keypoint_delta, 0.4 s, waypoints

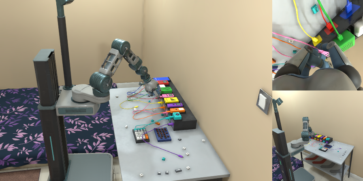R 187 1025 1881, 51 85 8, 84 -52 14, 0, tips 0 21 128, 10 0 157, 0 -19 95, -10 0 157. Base. Camera 1115, 1 46 89, 100 -2 0

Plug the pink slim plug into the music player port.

R508499501501500500501500500t500506494i498500501m500495503r504500502 B500500500
